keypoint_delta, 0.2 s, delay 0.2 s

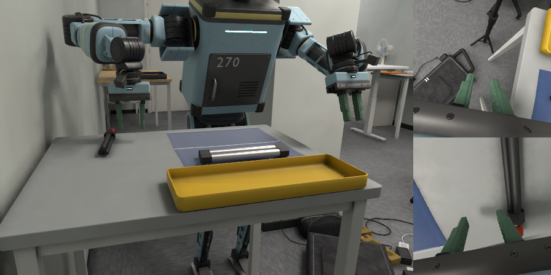R -216 221 890, -1 100 0, -98 -1 -20, 50. L 406 185 855, 11 91 -39, -96 0 -28, 29. Base. Camera 275, 0 28 96, 100 -1 0

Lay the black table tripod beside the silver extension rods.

R437522476518500504481499498 L499500500 B500500500
